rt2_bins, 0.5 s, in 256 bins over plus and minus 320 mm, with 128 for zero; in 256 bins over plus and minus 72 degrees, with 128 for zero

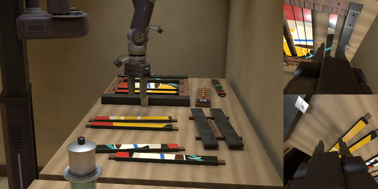R 313 -184 87, 0 1 -100, 56 -83 -1, 50. L 454 292 152, 0 0 -100, 36 93 0, 41. Base. Camera 8 -1497 456, 23 94 -26, 97 -24 0

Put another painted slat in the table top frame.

0 110 84 126 128 128 51 121 128 128 128 128 128 128 145 128 128 128
